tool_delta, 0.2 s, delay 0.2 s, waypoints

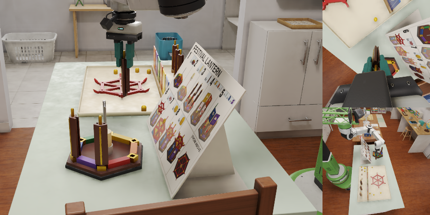R -101 351 1160, 0 100 0, 95 0 -30, 23. Base. Camera 557, 1 39 92, 100 -2 0

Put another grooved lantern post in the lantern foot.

R399480510500500510478 B500500500
